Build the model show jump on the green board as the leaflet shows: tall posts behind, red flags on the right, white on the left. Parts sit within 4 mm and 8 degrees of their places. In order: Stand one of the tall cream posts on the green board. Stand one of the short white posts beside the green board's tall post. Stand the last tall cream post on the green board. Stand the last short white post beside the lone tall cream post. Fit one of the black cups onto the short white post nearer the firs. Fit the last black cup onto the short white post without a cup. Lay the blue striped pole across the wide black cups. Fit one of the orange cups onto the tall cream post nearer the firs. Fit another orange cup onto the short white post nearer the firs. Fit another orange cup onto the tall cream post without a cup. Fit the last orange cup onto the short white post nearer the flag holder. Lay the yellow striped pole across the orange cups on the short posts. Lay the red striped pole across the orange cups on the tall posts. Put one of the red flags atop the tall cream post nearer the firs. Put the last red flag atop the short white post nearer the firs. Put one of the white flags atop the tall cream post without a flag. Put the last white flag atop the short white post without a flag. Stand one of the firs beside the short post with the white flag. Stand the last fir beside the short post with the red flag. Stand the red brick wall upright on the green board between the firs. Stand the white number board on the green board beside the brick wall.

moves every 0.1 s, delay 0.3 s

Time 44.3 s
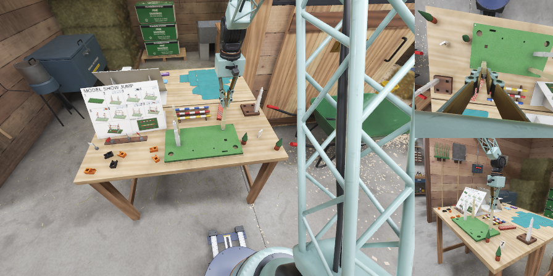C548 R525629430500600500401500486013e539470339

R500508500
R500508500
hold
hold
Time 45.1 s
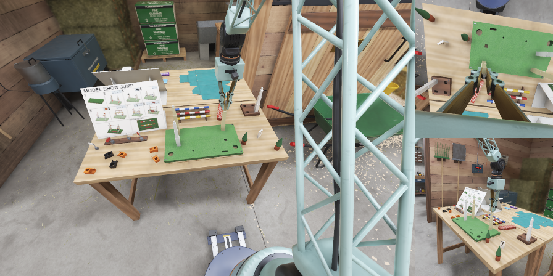C548 R525633430500600500401500486019e539472342

R500497500
R500492500
R500484500
R500477500
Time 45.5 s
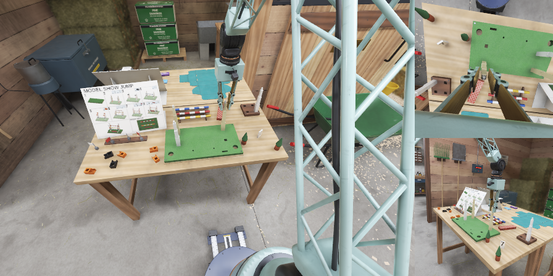C548 R525633430500600500401500486029e539472342

R501472501
R507466505
R514463510
R526467519
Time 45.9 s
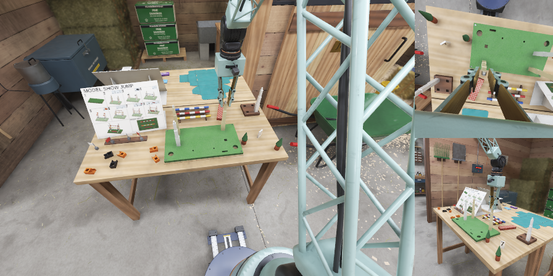C548 R525623431500600501401500486029e539468337

R536473527499501500503
R545485533499501500503
R549494536
R550503537
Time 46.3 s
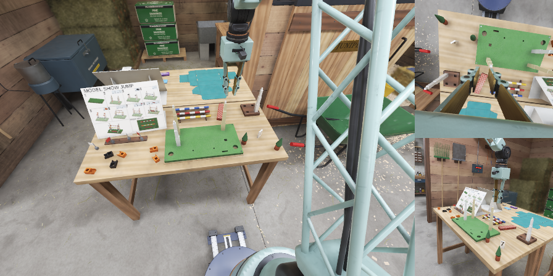C548 R537609439500600500401500487031e545467336

R550508538501500499500
R550513537
R550516537
R550519536
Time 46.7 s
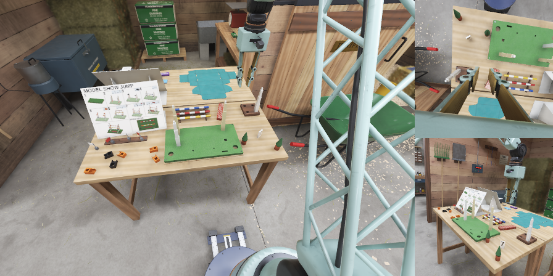C548 R555610453499600499401499487032e555475347

R548521536
R543523532
R536523527
R525519519
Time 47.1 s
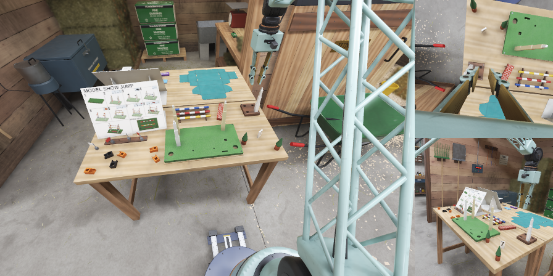C548 R575616468499600498401499487032e565488360

R517516512
R508510505
hold
hold
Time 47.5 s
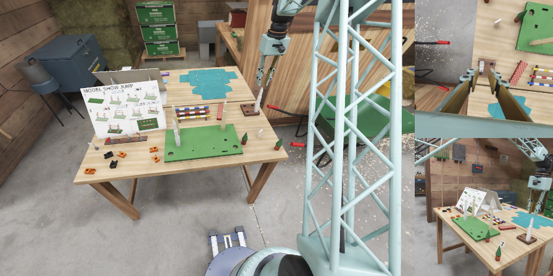C548 R587625476499600499401499487032e572499367

hold
R499507501
R499514500
R499523500
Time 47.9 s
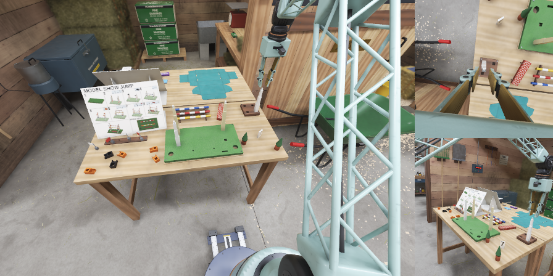C548 R587625476500600500401500487032e572498367

R500526500
R500525500
R500521500
R500514500
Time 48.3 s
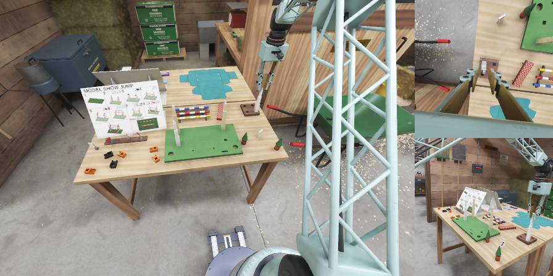C548 R587635476500600500401500487032e572501369

R500510500501500500475
hold
R500502500
hold
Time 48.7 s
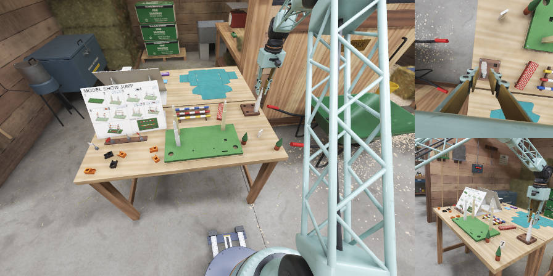C548 R587641476500600500401500487032e572504371

R500500500
hold
R500499500
R500493500
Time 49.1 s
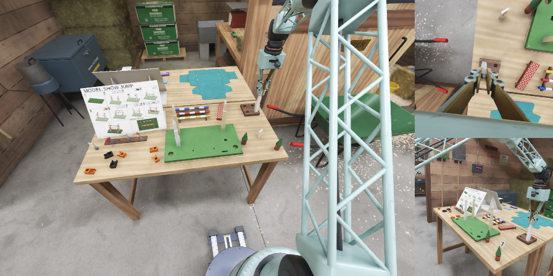C548 R587641476500600501401500487013e572504371

R500486500
R498481498
R495482495
R487485484499500500500
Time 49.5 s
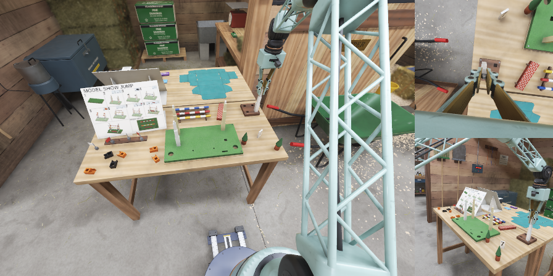C548 R587638476500600501401500487013e572502370

R478487474
R469488464
R463490458
R461493454
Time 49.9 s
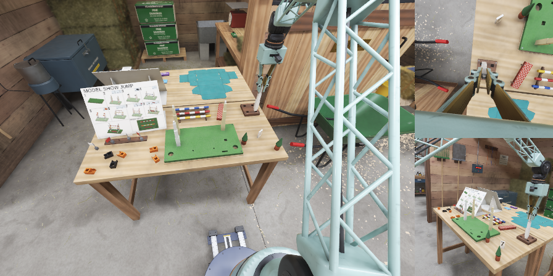C548 R582632470500600501401500487013e569494364

R460495453
R460496453
R460498453
R460499453
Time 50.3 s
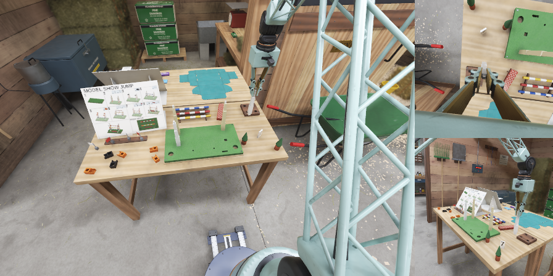C548 R563628449501600502401501487013e560479351

R460500454
R460501454
R460503454
R462505456
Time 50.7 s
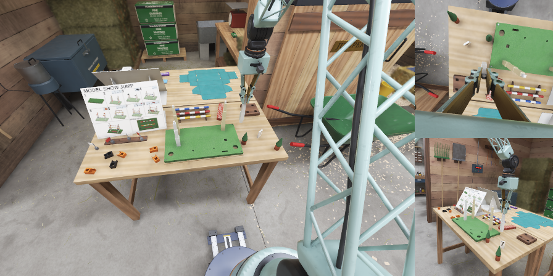C548 R546628430501600502401501487013e551469339

R466506460
R474509470
R482511479
R491512490
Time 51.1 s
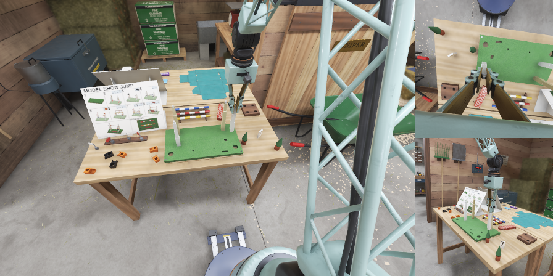C548 R531630412501600502401501487013e543462329

R497511497
R500508500
hold
hold
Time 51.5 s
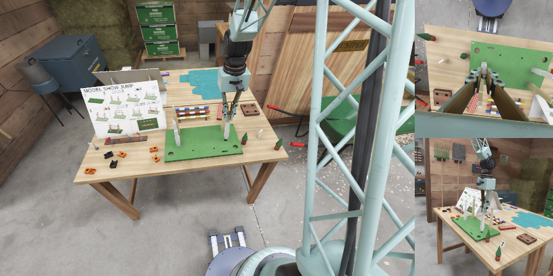C548 R528634408500600500401500487013e540462329

hold
R500500501
R501501501
R501503501
R500504501
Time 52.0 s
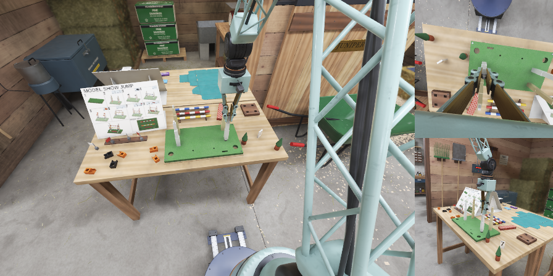C548 R528635408500600500401500487013e540463330

R500504500
R500505500
R500507500
R500508500
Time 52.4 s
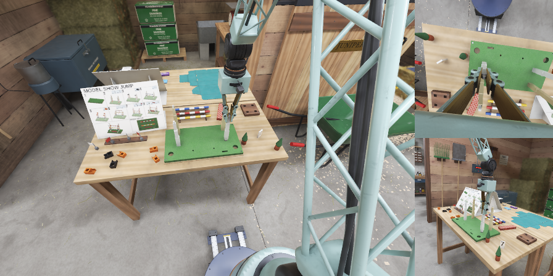C548 R528636408500600500401500487013e540464331

R500508500
R500508500
hold
hold
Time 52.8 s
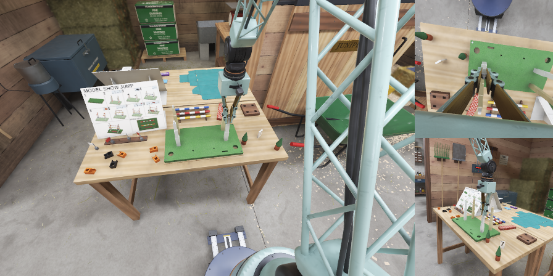C548 R528639408500600500401500487013e540465333

hold
R500501500500500500516
hold
hold
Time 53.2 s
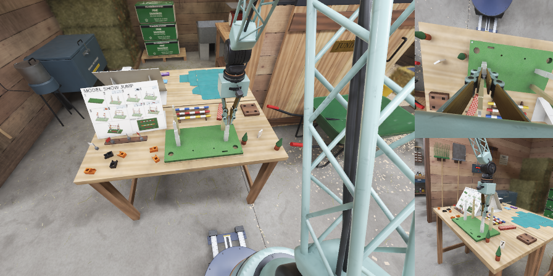C548 R528641408500600500401500487013e540465333

hold
hold
hold
R500496500
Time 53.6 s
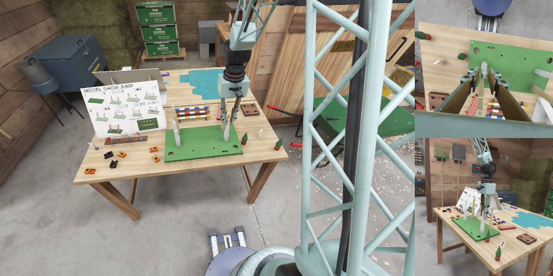C548 R528641408500600500401500487029e540466334

R500488500
R499479500
R499473499
R493468498
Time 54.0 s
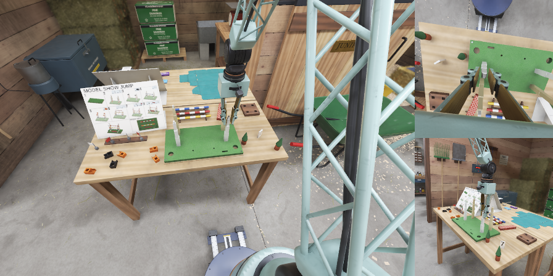C548 R528638408500600500401500487029e540464332

R484464497500502500500
R469467494500505500500
R455475488499507500500
R445486482499508500500
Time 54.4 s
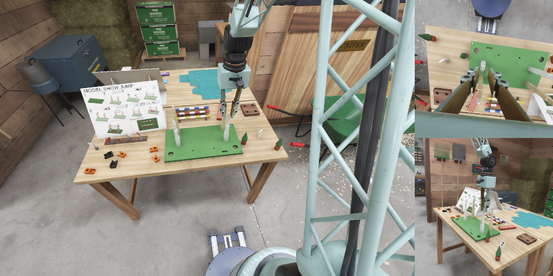C548 R525626407500600501401500488029e539459323

R441495478499509500500
R441502474499511500503
R441506472499512501500
R442510472500512502505
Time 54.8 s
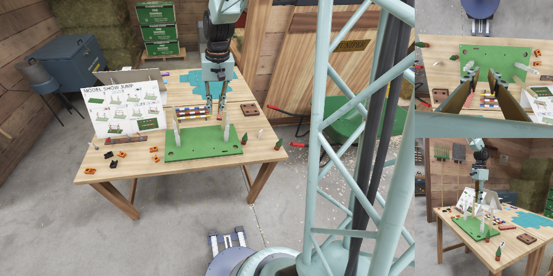C548 R504618401501600501400501500029e530456316

R443512472500513502500
R442515473499514502503
R442517475499514502500
R442518479499514503500
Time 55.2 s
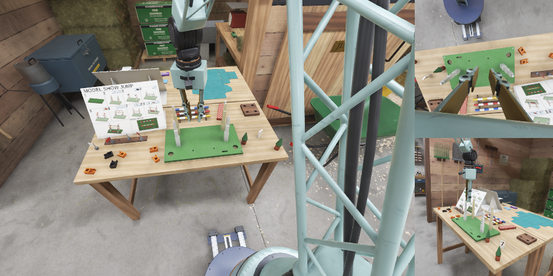C548 R477622388502600501402502520036e517456311

R441519482499514503500
R441520487499515502505
R440522492499515502500
R439523496500514502500
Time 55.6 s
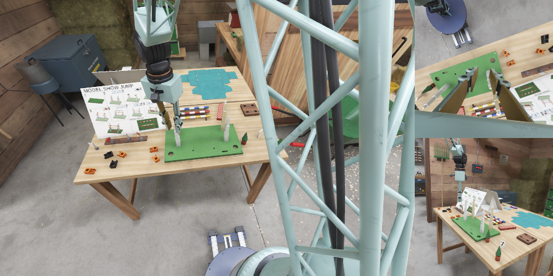C548 R452629379502600501409502540040e502461311

R439524500500514503500
R439524503500514503505
R440524507500514503500
R440525509501514503500
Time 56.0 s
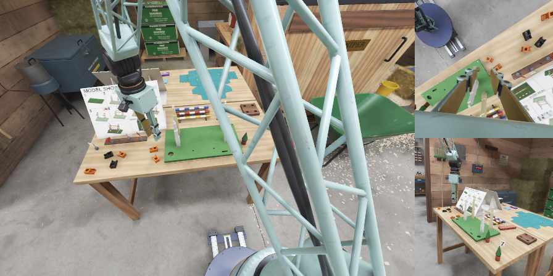C548 R430637378503600500418502557042e485471315

R440526510501513502500
R441527510501512502500
R441528510501511503500
R442529508501511503500
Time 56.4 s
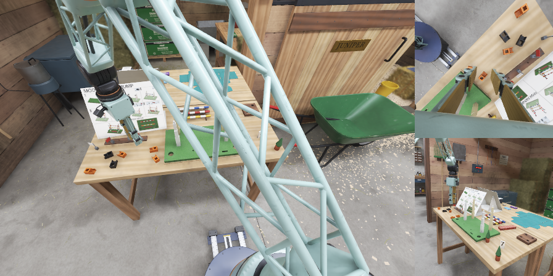C548 R402648381503600499432502574047e468485320

R442530506501510503500
R444532503502508502500
R450530501502506503500
R461526499502504503500
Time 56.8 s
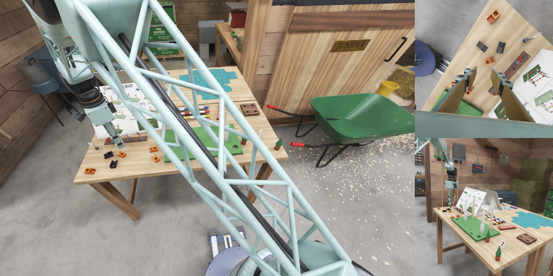C548 R381658384502600499443502582047e452503324

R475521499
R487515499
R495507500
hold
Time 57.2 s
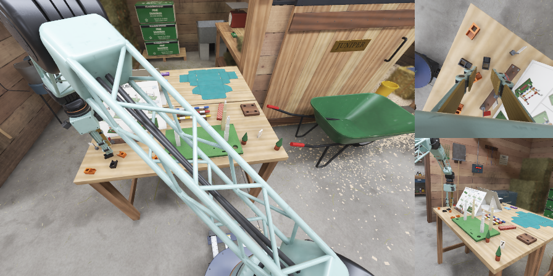C548 R364669383502600500449502586047e441518325

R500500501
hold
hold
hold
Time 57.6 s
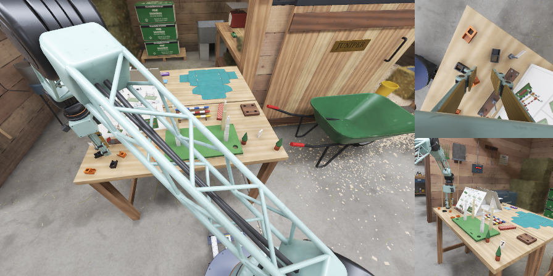C548 R363670383500600501448500586047e440518325

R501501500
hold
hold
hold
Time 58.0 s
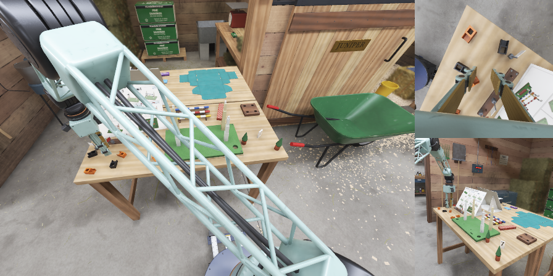C548 R363671383500600501448500586047e440518325

R499494500500497500500
R497489500500493500500
R494485500500486500500
R490486500499480500505
R486488500499475500500
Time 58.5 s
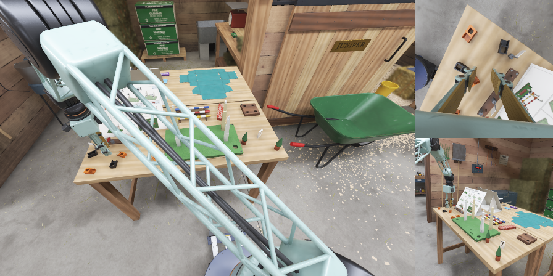C548 R363669383500600501446500584047e441517324

R483492500500472500509
R482497500500470500500
R482500500500470500504
R483501501500471500500
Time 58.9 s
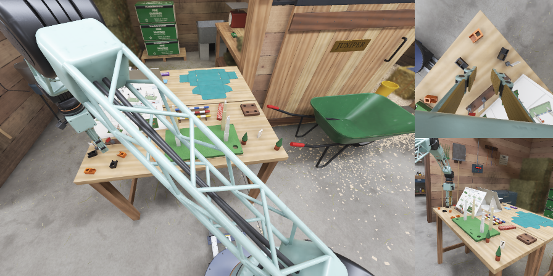C548 R358663383500600500423500564050e439518324

R484502501500471500503
R484504501500470501500
R483505500500470501500
R482505500500470501500
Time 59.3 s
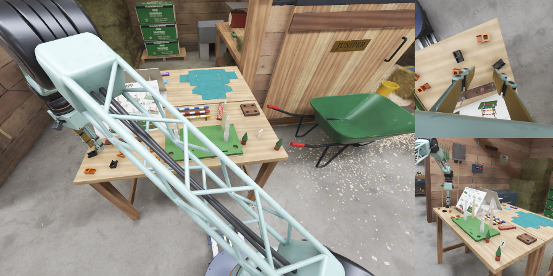C548 R351663384501600500403501524062e435525324

R482508500500471501500
R483509501501474501500
R485510500501479501503
R489510500500485501500
